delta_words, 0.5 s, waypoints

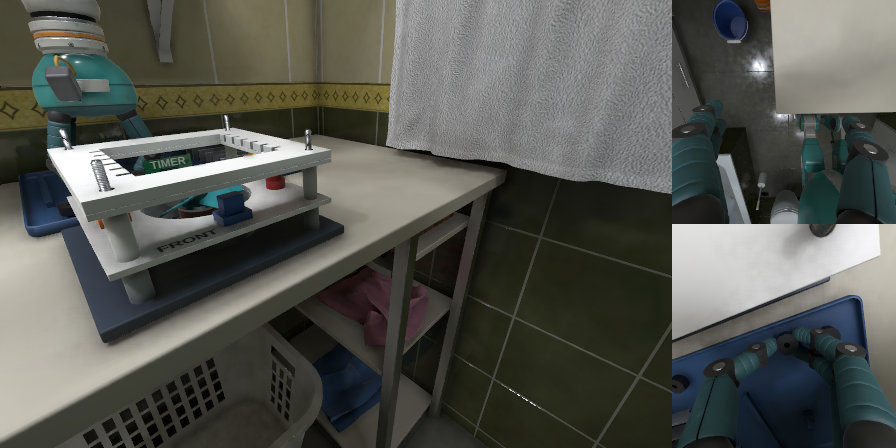R -271 127 362, 4 100 -6, -89 1 -45, 15, tips 0 -15 145, 12 17 146, -12 17 146. L -394 -8 -41, 0 100 0, 76 0 65, 126, tips 0 75 145, 12 -74 147, -12 -74 147. Base. Head -40 26. Camera 896, 0 44 90, 100 0 0

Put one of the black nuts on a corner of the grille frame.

R left 22 up 26 near 49 tipaway 4 ccw 35 tipleft 4 close 15t500512495i500491497m500490497 L right 0 B500500500
